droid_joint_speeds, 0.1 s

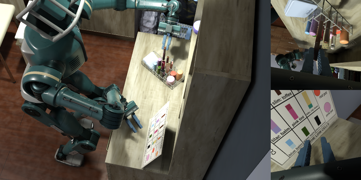R joints 93 17 -135 119 -141 106 155, 436 -197 69, 68 -55 -48, -63 -77 -1, 24. L joints 45 44 -29 78 -77 95 106, 499 237 148, -7 -76 -64, 100 -8 -1, 11. Torso joints 338. Base. Camera 559 -971 1722, -9 51 -86, 98 18 1

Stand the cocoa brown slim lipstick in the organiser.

[0.00, 0.00, 0.00, 0.00, 0.00, 0.00, 0.00, 0.78, -0.05, -0.01, -0.02, -0.04, -0.02, -0.04, -0.08, 1.00, 0.000, 0.000, 0.000, 0.00]
